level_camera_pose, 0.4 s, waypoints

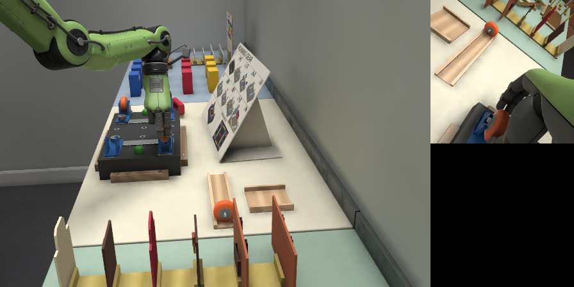R -145 441 1139, -4 96 26, 8 26 -96, 42, tips 15 18 124, 23 74 125, 6 75 125, -10 43 56. Base. Camera 566, -1 39 92, 100 3 0
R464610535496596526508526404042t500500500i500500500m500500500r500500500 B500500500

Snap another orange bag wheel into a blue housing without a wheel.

R464613535496596526508526404027t500511498i500495500m500495499
